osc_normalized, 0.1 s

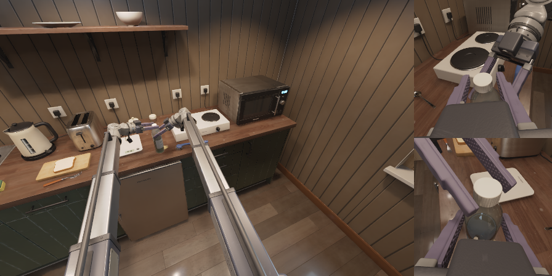R 977 -72 1062, 26 78 -57, 95 -32 0, 58. L 978 -71 1124, 39 -87 -31, -91 -41 -1, 42. Camera 42 -34 1676, 74 -31 -60, -39 -92 0

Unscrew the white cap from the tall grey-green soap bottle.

[0.001, 0.002, -0.002, 0.000, 0.000, 0.000, -0.34, 0.001, 0.001, 0.000, -0.005, -0.007, -0.028, 0.94]
